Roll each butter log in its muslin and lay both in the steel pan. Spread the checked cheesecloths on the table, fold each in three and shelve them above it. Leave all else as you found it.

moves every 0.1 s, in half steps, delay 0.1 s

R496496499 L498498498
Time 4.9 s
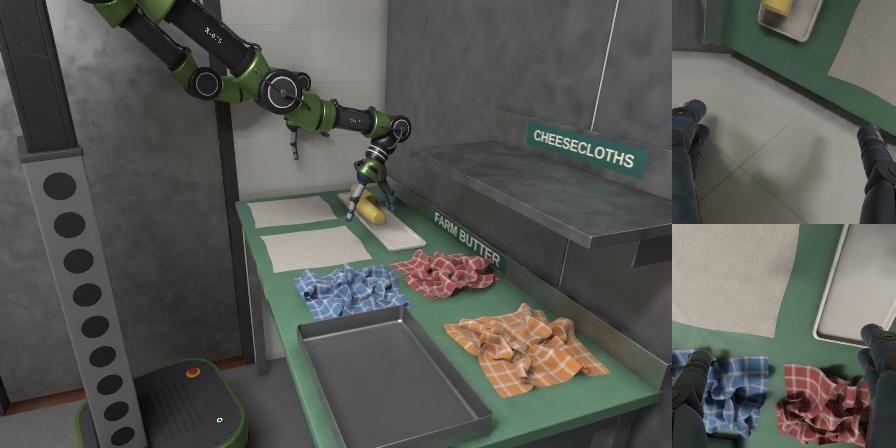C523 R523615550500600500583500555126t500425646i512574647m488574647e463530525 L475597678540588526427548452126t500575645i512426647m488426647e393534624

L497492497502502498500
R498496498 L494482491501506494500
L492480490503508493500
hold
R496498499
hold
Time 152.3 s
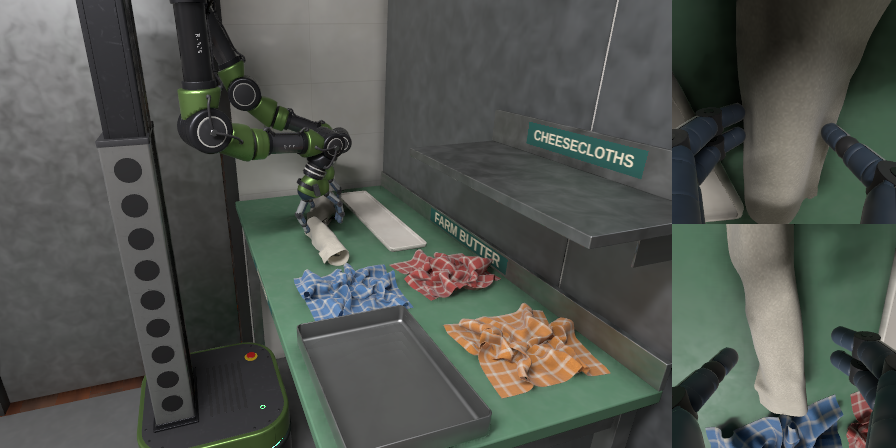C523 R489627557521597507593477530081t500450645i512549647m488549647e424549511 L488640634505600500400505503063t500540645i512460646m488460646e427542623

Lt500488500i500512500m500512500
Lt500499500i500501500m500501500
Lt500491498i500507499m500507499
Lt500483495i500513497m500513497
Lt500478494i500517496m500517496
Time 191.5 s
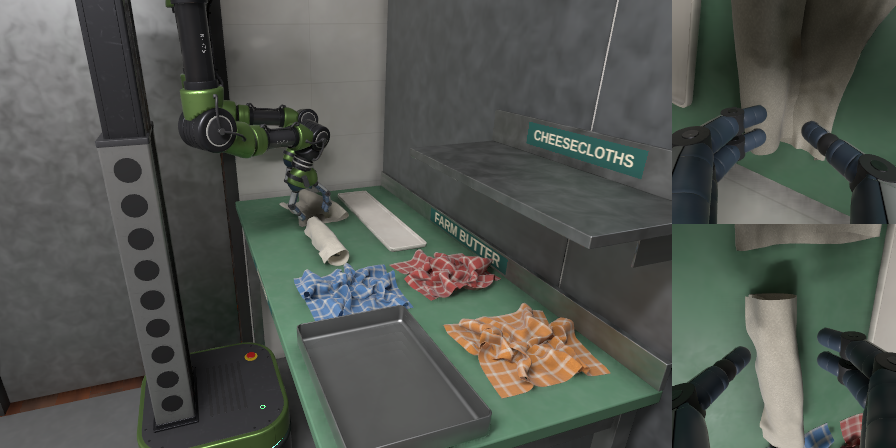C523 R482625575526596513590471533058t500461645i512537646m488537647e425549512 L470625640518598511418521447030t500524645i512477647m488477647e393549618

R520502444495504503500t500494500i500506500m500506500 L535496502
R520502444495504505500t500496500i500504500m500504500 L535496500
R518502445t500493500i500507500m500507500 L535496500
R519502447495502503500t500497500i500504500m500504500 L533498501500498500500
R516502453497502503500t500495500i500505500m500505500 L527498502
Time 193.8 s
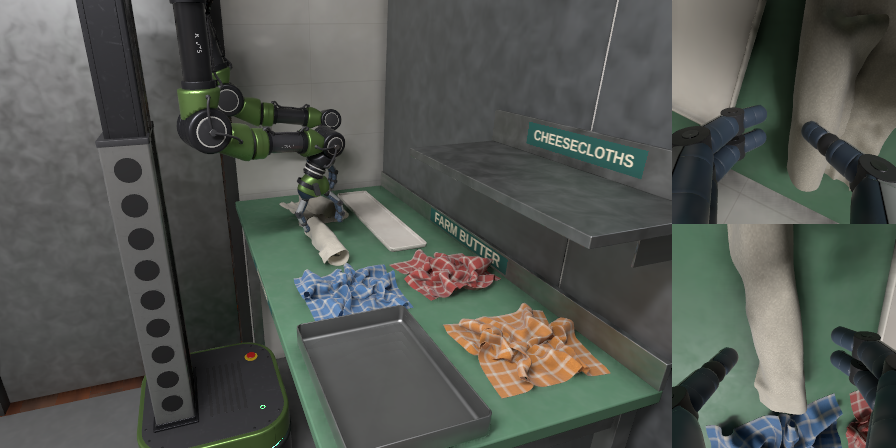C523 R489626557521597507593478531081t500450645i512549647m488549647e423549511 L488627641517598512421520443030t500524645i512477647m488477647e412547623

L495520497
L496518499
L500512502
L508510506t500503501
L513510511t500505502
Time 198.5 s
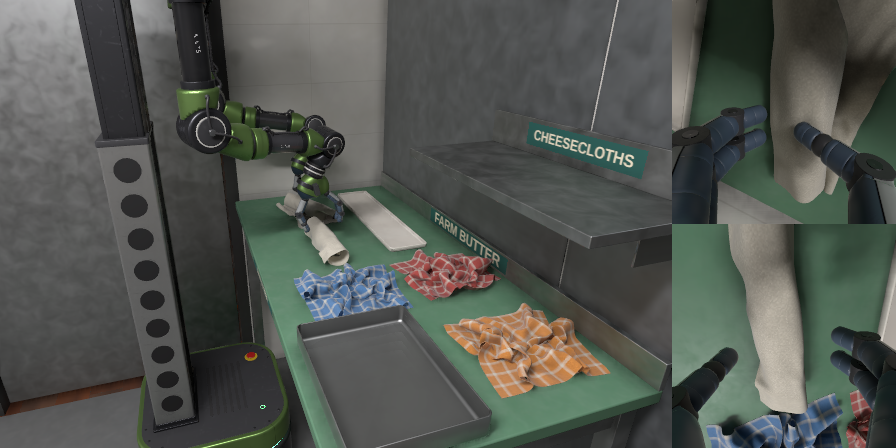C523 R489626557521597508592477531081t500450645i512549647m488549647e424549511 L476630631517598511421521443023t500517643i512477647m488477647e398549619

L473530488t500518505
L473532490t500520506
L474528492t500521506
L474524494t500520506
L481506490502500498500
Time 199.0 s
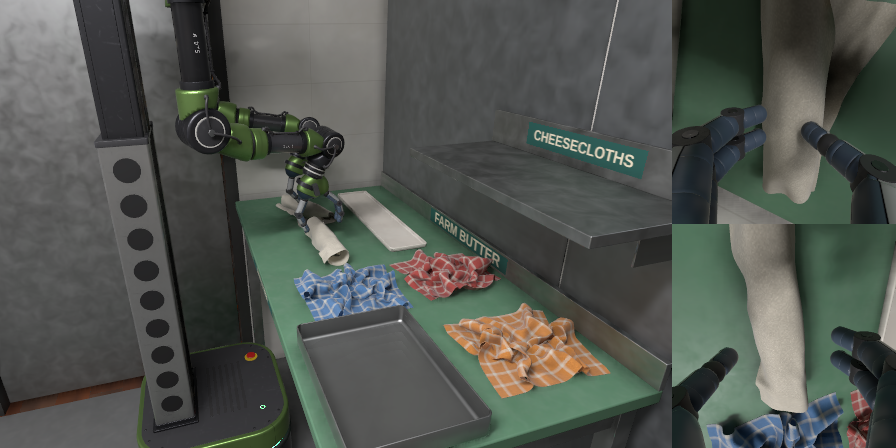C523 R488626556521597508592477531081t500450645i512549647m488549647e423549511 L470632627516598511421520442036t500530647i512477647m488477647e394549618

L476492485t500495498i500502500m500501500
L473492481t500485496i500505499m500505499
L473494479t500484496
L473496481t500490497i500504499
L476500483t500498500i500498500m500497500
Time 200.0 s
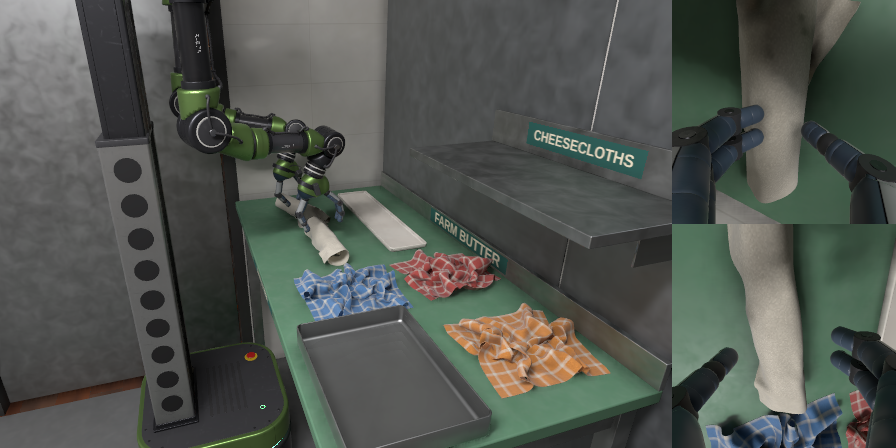C523 R489626557521597507593478531081t500450645i512549647m488549647e424549511 L461632621518598512421522443033t500524646i512474647m488474647e383548617

L471512482m500503500
L472514484i500505499m500504500
L474516483
L472518486i500505500m500504501
L474520485
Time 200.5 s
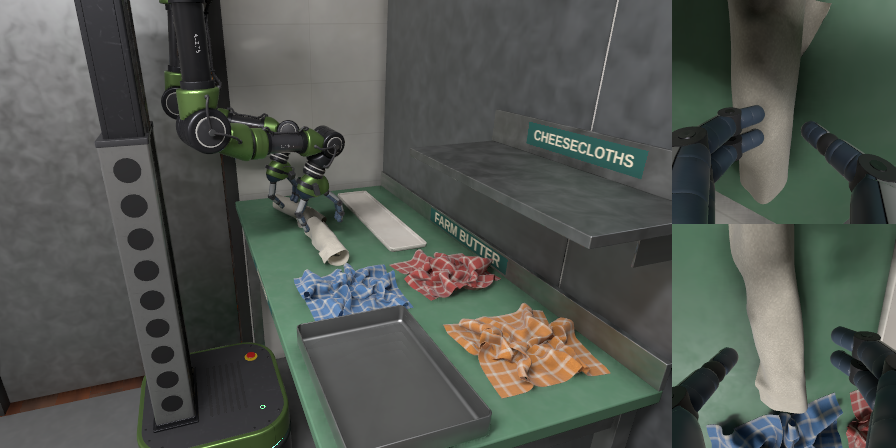C523 R488626557521597508592477531081t500450645i512549647m488549647e424549511 L456632617519597513421523443030t500524646i512476646m488476646e378548617

L478520486
L483518487i500498501m500497502
L486510491i500498501m500497501
Li500497501
Li500497501m500497501
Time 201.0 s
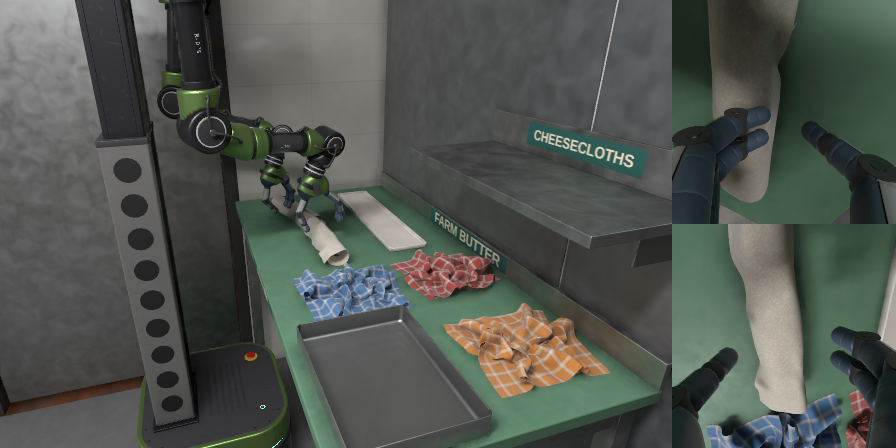C523 R489626557521597507593478531081t500450645i512549647m488549647e423549511 L452635614517598512421521443027t500524646i512480646m488479647e375547618

Li500497501m500497500
L500500500
Li500497501
Li500497500
hold
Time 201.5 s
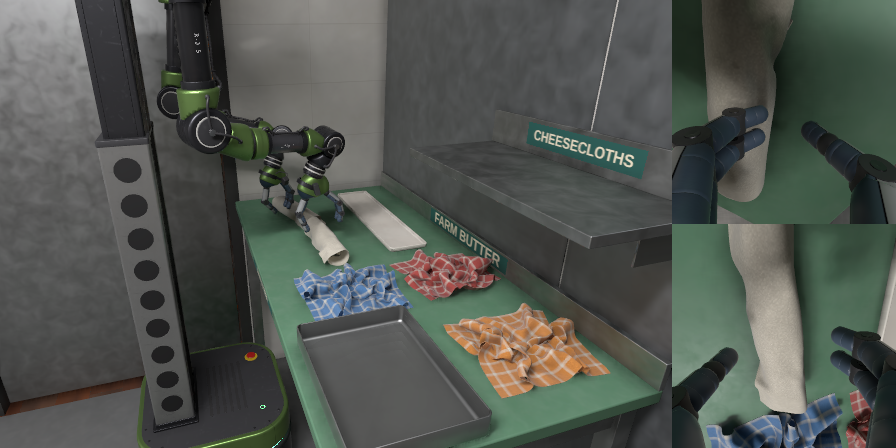C523 R489626557521597507593478531081t500450645i512549647m488549647e423549511 L451635614517598512421521443030t500524646i512478647m488476647e375547618

Lm500500499
Lm500501500
L498498500m500501500
L498492498m500501500
L496484499t500502500i500497500m500499500
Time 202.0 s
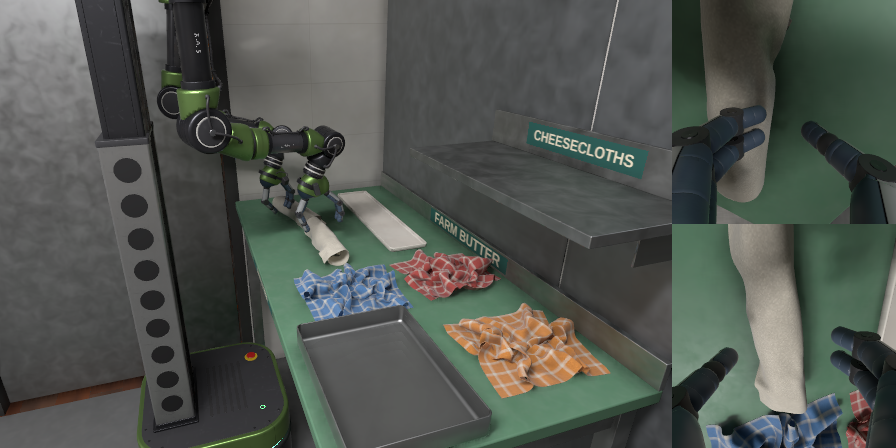C523 R489626557521597507593478531081t500450645i512549647m488549647e423549511 L451635614517598512421521443030t500524646i512476647m488476647e375547618

L495476497i500499500
L496470499t500505500i500496500m500495500
L500470502i500497500
L505472505t500505500i500496500m500495500
L510474510t500505500i500495500m500495500
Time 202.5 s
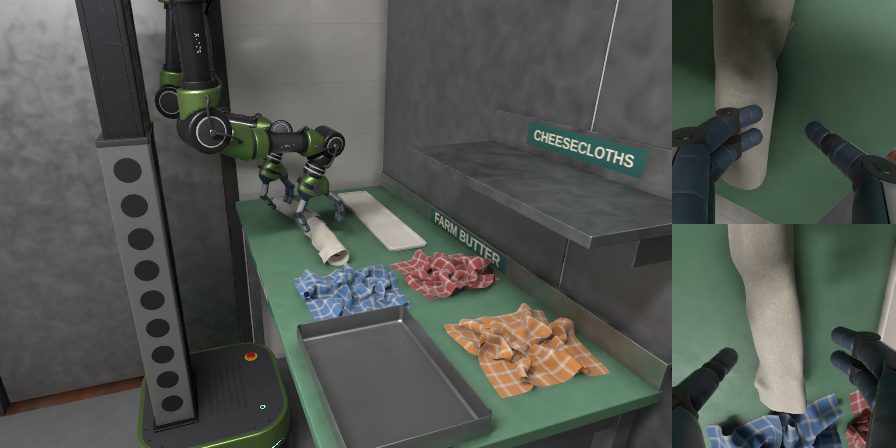C523 R489626557521597507593478531081t500450645i512549647m488549647e423549511 L451630614517598512421521443038t500528646i512472647m488473647e373547618

L517476513t500505500m500495500
L522480518t500506500i500494500m500494500
L527484519
L526488517t500505500i500494500m500495500
L520492514
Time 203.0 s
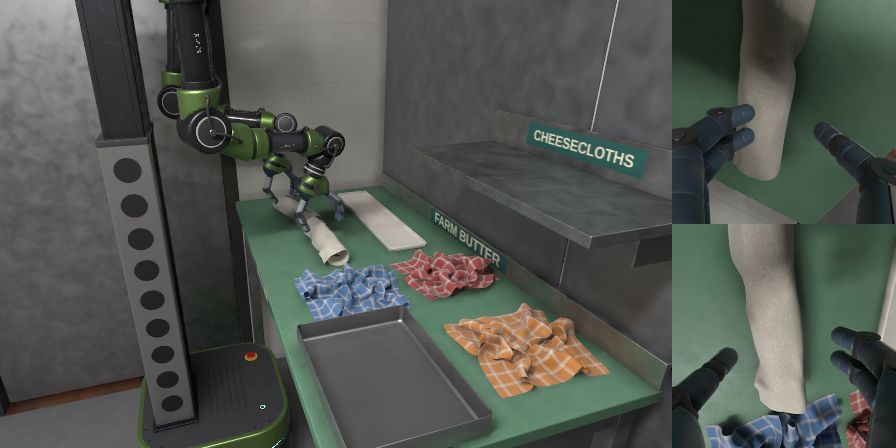C523 R489626557521597507593478531081t500450645i512549647m488549647e423549511 L455626617517598512421521443052t500535646i512466647m488466647e376547617

hold
L503498503
Lt500501500m500499500
hold
hold
L500500502t500502500i500498500m500498500
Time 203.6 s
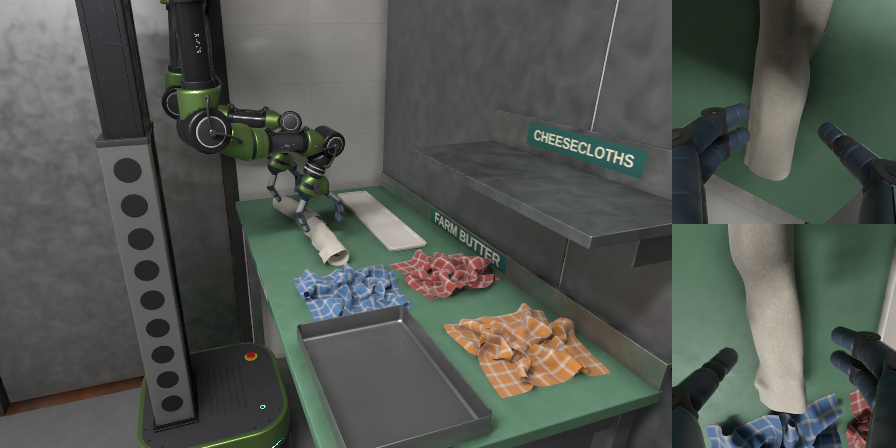C523 R489626557521597507593478531081t500450645i512549647m488549647e423549511 L458625619517598512421521443059t500539646i512462647m488462647e378548617

L505500503t500504500i500496500m500496500
L508500506t500505500i500495500m500495500
L510498506
L510498508t500505500i500495500m500494500
L512498510
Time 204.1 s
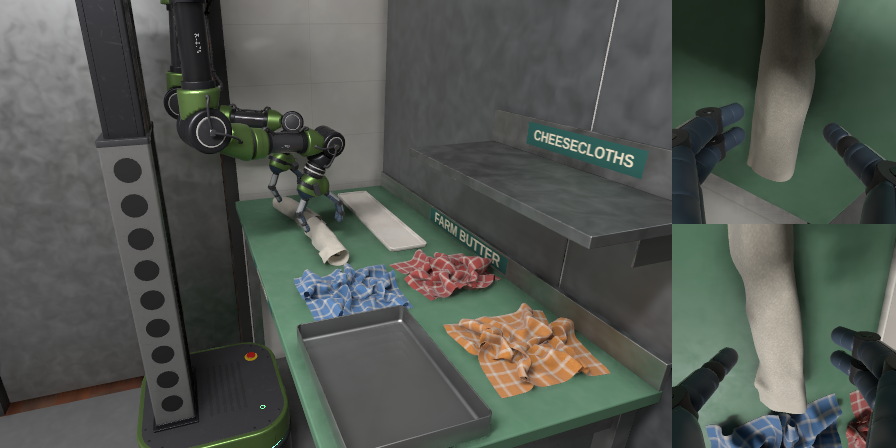C523 R489626557521597507593478531081t500450645i512549647m488549647e423549511 L459625620517598512421521443069t500544646i512457647m488458647e380548617

L512500510t500506500i500494500m500493500
L512500510500502500500t500504500m500496500
L512500508t500507500i500493500m500493500
L512498508t500504500i500496500m500496500
L512498508t500507500i500493500m500493500
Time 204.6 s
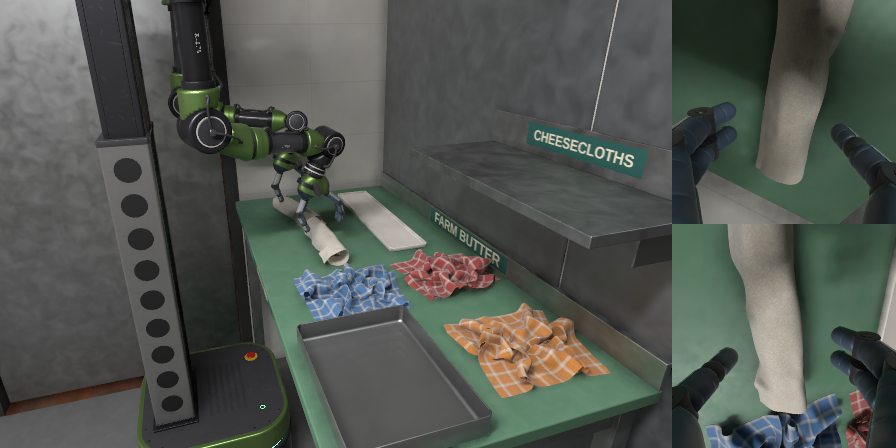C523 R489626557521597507593478531081t500450645i512549647m488549647e423549511 L462625622517598512420521443085t500552646i512449647m488449647e383548617

L512498510
L510500508t500506500i500494500m500495500
L506500507
L503500503
hold
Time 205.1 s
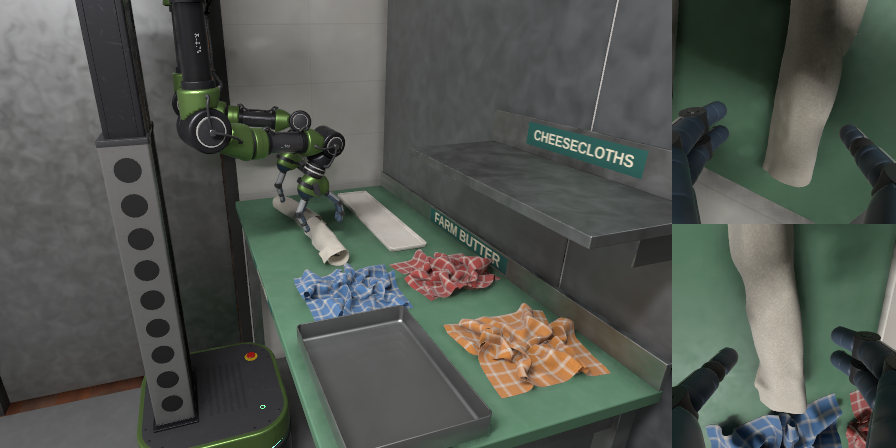C523 R489626557521597507593478531081t500450645i512549647m488549647e423549511 L465625624517598512420521443099t500559646i512442647m488443647e385549617

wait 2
L504498501500502500500i500499500m500499500
L512500506t500496500i500502500m500503500
L521502512500504500500t500498500m500502500
L528504516500506500500t500495500i500503500m500503500
L533504517500506500500t500484501i500512501m500512501
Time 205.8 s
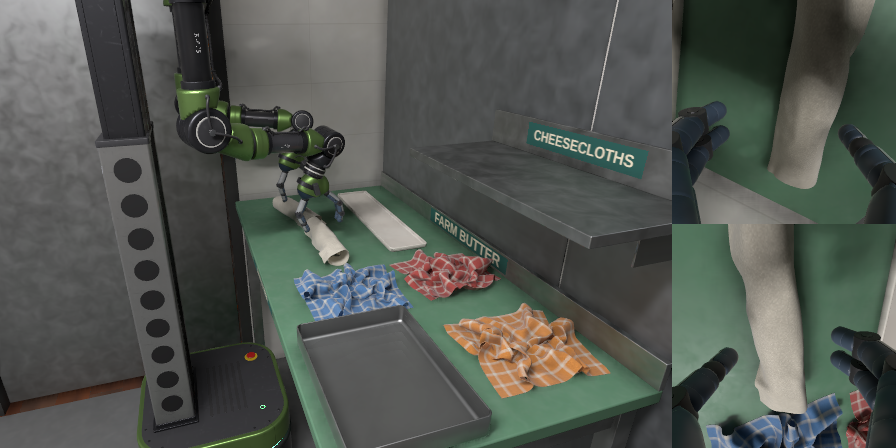C523 R489626557521597507593478531081t500450645i512549647m488549647e423549511 L467625625517598511420521444096t500557646i512443647m488444647e388549617

L537502518500506500500t500496500i500504500m500504500
L535504519502506500500i500502499
L535504517502506500500t500504499i500499499m500498499
L528502514i500500499
L521502510500504500500
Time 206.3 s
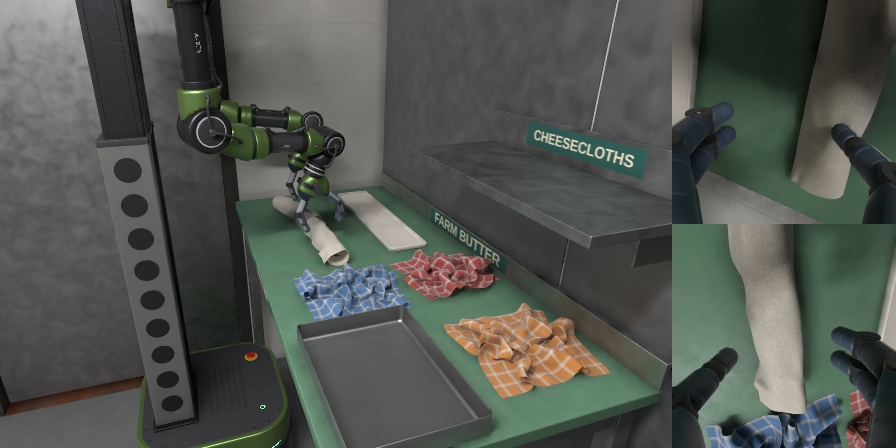C523 R489626557521597507593478531081t500450645i512549647m488549647e423549511 L475626629517598511417521448085t500551646i512449647m488449647e396549618

L510506506
L500512500
L491518496
L488518492
L486510491
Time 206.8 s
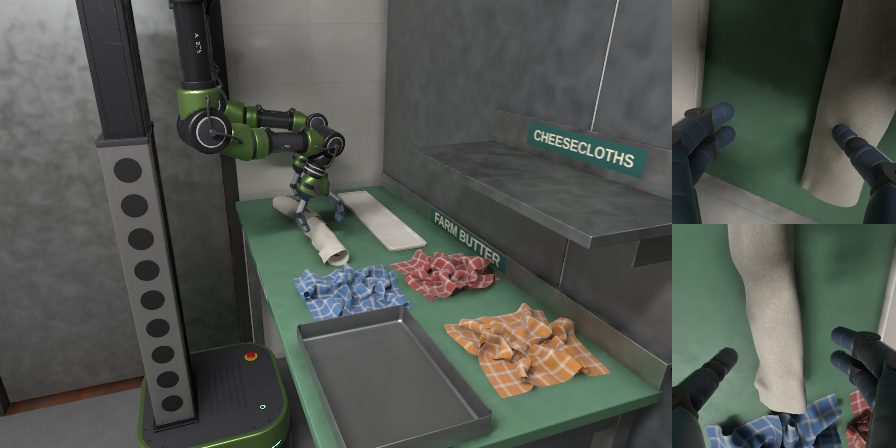C523 R489626557521597507593478531081t500450645i512549647m488549647e423549511 L477628630517598511416520450085t500552646i512449646m488449647e399549619

L481506490
L479502488t500503500
L479498488
L479498488t500503500
L479498488t500503500
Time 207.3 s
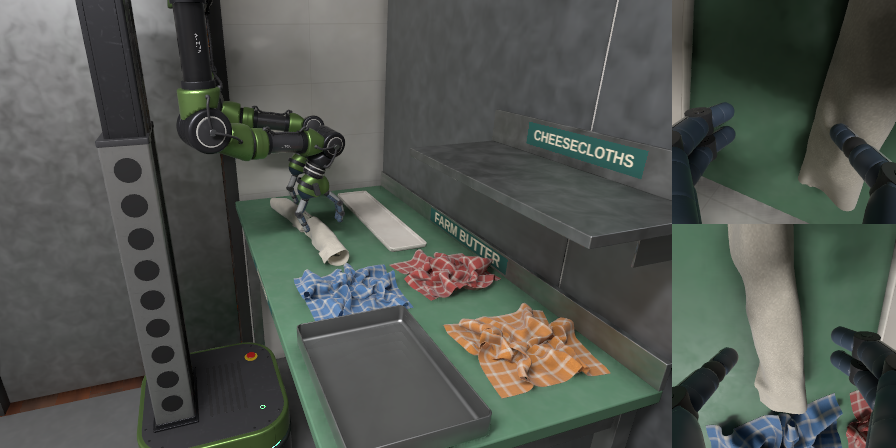C523 R489626557521597507593478531081t500450645i512549647m488549647e423549511 L474629628517598511416520450084t500550646i512449646m488449647e396549618

L478498486t500503500
L478500486
L478500486t500503500
L479500488
L479500488
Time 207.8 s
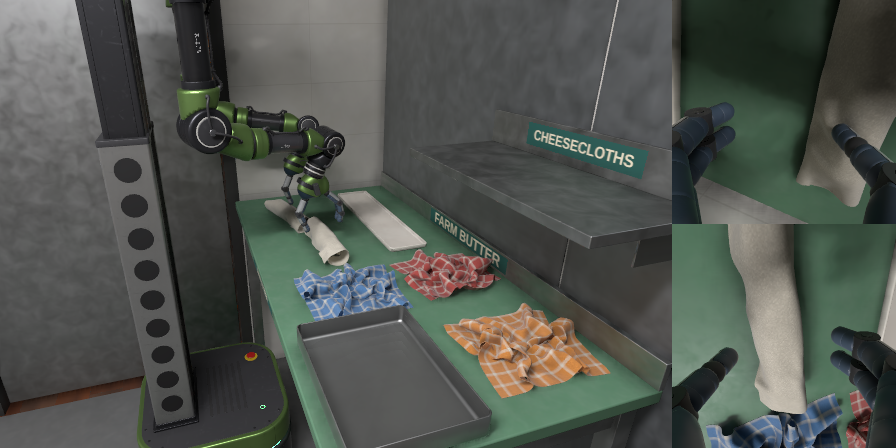C523 R489626557521597507593478531081t500450645i512549647m488549647e423549511 L470629626517598511416520450085t500552646i512449646m488449647e392549618

L479500488
L479502488
L479502488t500501499
L479504488
L481504488
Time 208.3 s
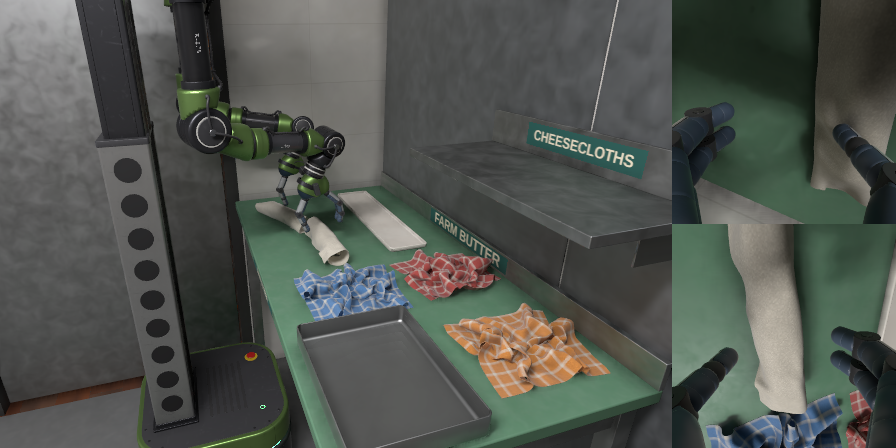C523 R489626557521597507593478531081t500450645i512549647m488549647e423549511 L466629623517598511416520450086t500552646i512449646m488449647e388549617

L486504491t500501500
L493500495
L498494498
L498486500
L498478500
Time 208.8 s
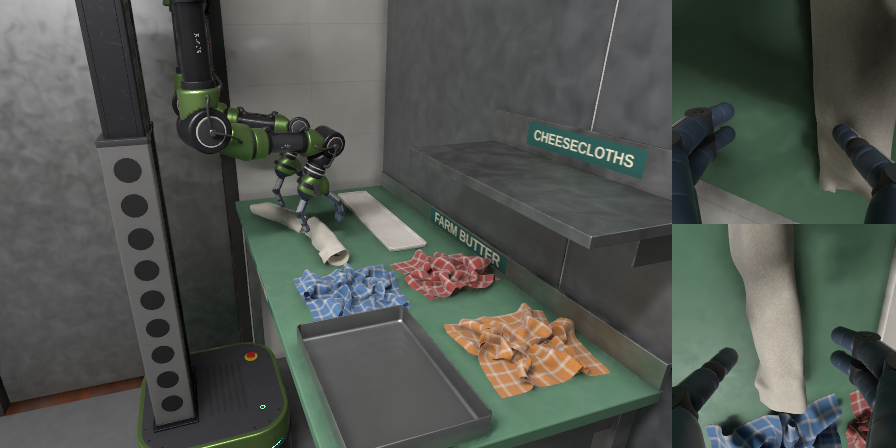C523 R489626557521597507593478531081t500450645i512549647m488549647e423549511 L464630622517598511416520450086t500552645i512449646m488449647e386549617

L498472498t500499500
L498478498
hold
hold
hold
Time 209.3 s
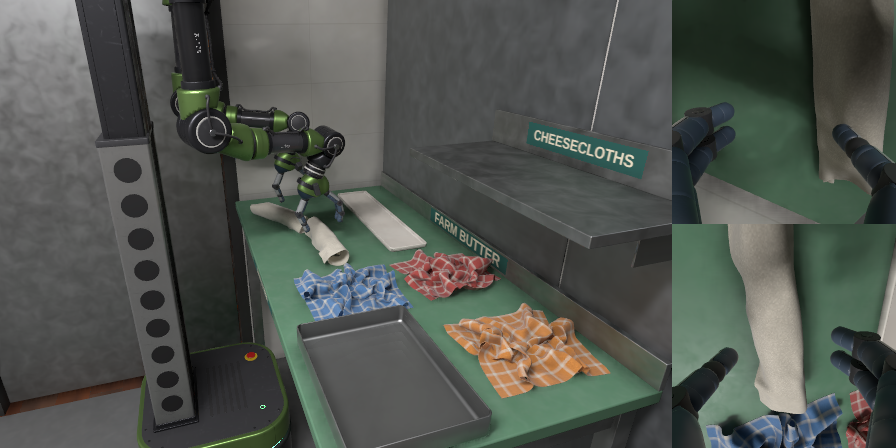C523 R489626557521597507593478531081t500450645i512549647m488549647e423549511 L463625622518598511416521450085t500552645i512449646m488449647e384549617

L495498495500498500500
L490498490500494500500
L482498484500490500500
L477498479500486500500
L474498477500484498500
L474498475500484498500
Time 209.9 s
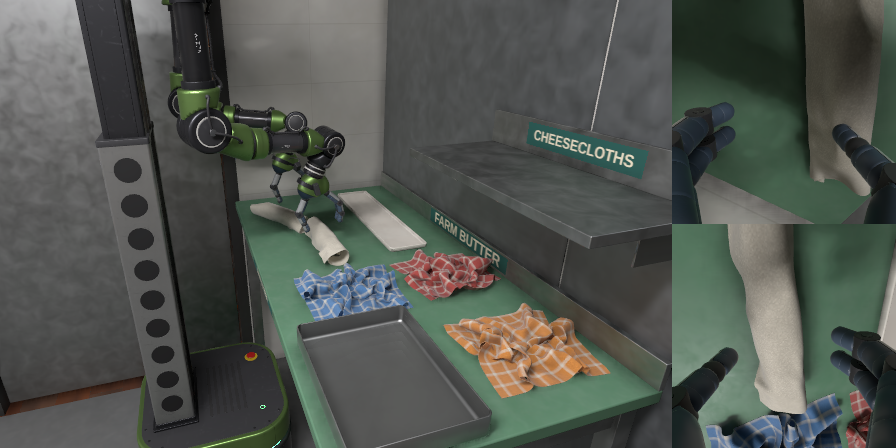C523 R489626557521597507593478531081t500450645i512549647m488549647e423549511 L461625620517598512419520445085t500552645i512449646m488449647e382548617

L473500473500484500500
L474498475500484500500
L479498478500486500500
L482498484500490500500
hold
